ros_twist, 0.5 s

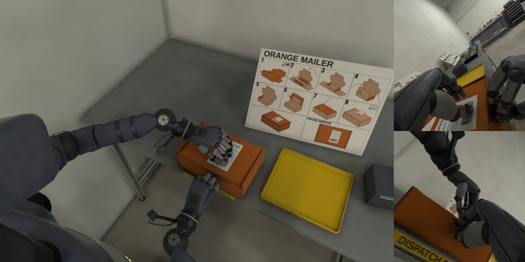R 457 6 917, 85 3 -53, 53 2 85, 0, tips 15 40 124, 21 50 126, 4 50 125, -12 51 122, -28 53 109. L 521 -16 965, 11 -52 -84, -17 83 -54, 17, tips 24 -25 126, 21 -56 126, 4 -56 125, -13 -57 122, -27 -60 109. Base. Camera 111 -223 1675, 51 37 -78, 51 -86 -7

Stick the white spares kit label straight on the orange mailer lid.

right_twist: {linear: {x: 0.000, y: 0.000, z: 0.000}, angular: {x: 0.00, y: 0.00, z: 0.00}}
right_gripper: {position: 0.000}
right_thumb: {thumb_x: 0.000, thumb_y: 0.000, thumb_z: 0.000}
right_index: {index_x: 0.000, index_y: 0.000, index_z: 0.000}
right_middle: {middle_x: 0.000, middle_y: 0.000, middle_z: 0.000}
right_ring: {ring_x: 0.000, ring_y: 0.000, ring_z: 0.000}
right_little: {little_x: 0.000, little_y: 0.000, little_z: 0.000}
left_twist: {linear: {x: 0.146, y: -0.051, z: -0.008}, angular: {x: 0.00, y: 0.00, z: 0.00}}
left_gripper: {position: 0.018}
left_thumb: {thumb_x: -0.009, thumb_y: -0.022, thumb_z: -0.001}
left_index: {index_x: 0.000, index_y: 0.000, index_z: 0.000}
left_middle: {middle_x: 0.000, middle_y: 0.000, middle_z: 0.000}
left_ring: {ring_x: 0.000, ring_y: 0.000, ring_z: 0.000}
left_little: {little_x: 0.000, little_y: 0.000, little_z: 0.000}
cmd_vel: {linear: {x: 0.000, y: 0.000}, angular: {z: 0.000}}
